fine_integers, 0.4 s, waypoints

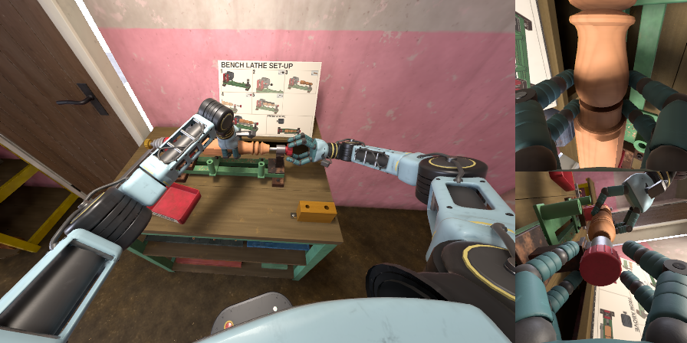R 558 -281 147, 33 94 -1, 15 -4 99, 43, tips 19 -30 131, 19 29 131, -19 29 131, -19 -29 131. L 627 -82 152, 42 -21 -88, -83 30 -47, 46, tips 18 31 131, 19 -31 131, -19 -28 131, -19 28 130. Base. Head -16 49. Camera 129 -27 587, 62 -18 -76, -28 -96 0
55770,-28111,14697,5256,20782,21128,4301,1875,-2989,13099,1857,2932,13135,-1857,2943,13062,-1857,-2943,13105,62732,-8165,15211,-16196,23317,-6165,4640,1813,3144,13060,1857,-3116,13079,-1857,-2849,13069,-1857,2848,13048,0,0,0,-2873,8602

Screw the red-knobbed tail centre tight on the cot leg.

55707,-28123,14733,-1787,18811,16994,3319,1875,-2489,13099,1857,2431,13135,-1857,2543,13162,-1857,-2443,13105,62837,-7928,15315,-16138,23410,-6036,3141,1873,919,12529,1957,584,11579,-1757,550,11669,-1757,-553,11648,3,8,3,-2871,8601
